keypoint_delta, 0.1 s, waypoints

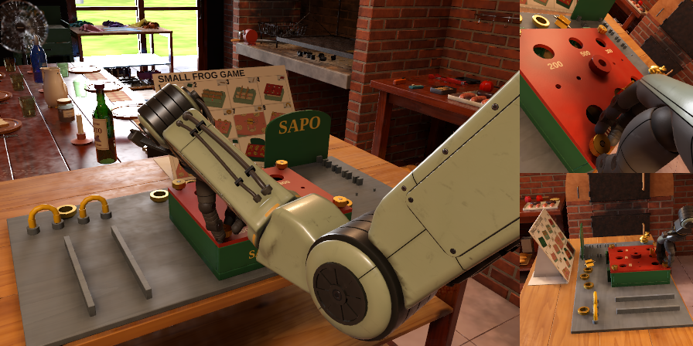R -49 410 714, 1 100 0, 65 -1 76, 19, tips 11 37 147, 31 77 150, 8 73 149, -14 52 68. Base. Camera 522, 1 39 92, 100 -3 0

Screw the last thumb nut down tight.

R499500500496500496501500503t502498500i500502500m500503500r500500500 B500500500
